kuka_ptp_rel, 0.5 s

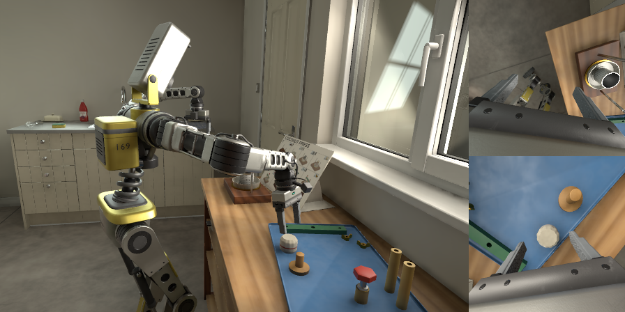R joints 74 90 -89 112 72 -78 -81, 344 -473 97, 5 -20 -98, -96 -28 0, 86. L joints 119 59 -103 113 108 -95 89, 388 251 281, 0 0 -100, 59 -81 0, 110. Torso joints 424. Base. Camera -327 -1094 546, 56 79 -24, 82 -57 3

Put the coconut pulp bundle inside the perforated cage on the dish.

R: PTP_REL {A1 -2.56, A2 -1.07, A3 -1.72, A4 -0.96, A5 -2.00, A6 4.16, A7 1.58}
R: GRIP(78.4)
L: PTP_REL {A1 -0.02, A2 -0.03, A3 -0.01, A4 -0.06, A5 0.00, A6 0.01, A7 -0.03}
